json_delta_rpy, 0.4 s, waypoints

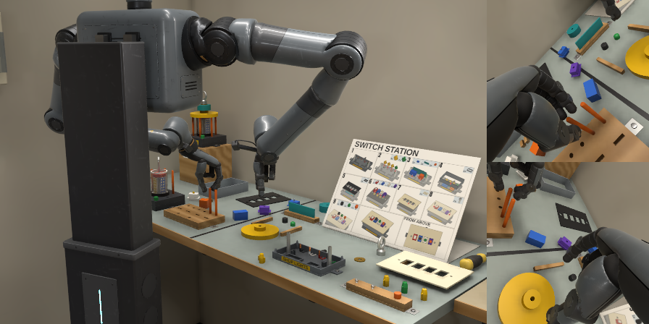R 340 -209 141, 0 0 -100, 93 37 0, 46, tips 16 4 123, 27 88 125, 6 44 75, -13 40 66. L 387 -5 113, 0 -1 -100, -80 60 0, 17, tips 17 -30 123, 25 -64 125, 6 -64 124, -13 -40 67. Base. Camera -1151 -834 581, 89 41 -21, 42 -91 -1

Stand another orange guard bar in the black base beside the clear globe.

{"right": {"position": {"x": 0.0, "y": 0.1, "z": 0.0}, "thumb": {"thumb_x": 0.1, "thumb_y": 0.1, "thumb_z": 0.0}, "index": {"index_x": -0.5, "index_y": -0.4, "index_z": 0.0}, "middle": {"middle_x": 0.0, "middle_y": 0.2, "middle_z": -0.3}, "ring": {"ring_x": -0.1, "ring_y": 0.0, "ring_z": 0.1}}, "left": {"position": {"x": 0.1, "y": -0.1, "z": -2.1}, "grip": 0.08, "thumb": {"thumb_x": 0.0, "thumb_y": -5.0, "thumb_z": 0.0}, "index": {"index_x": 0.0, "index_y": 5.0, "index_z": 0.0}, "middle": {"middle_x": 0.0, "middle_y": 5.0, "middle_z": 0.0}, "ring": {"ring_x": -0.2, "ring_y": 0.1, "ring_z": -0.7}}}
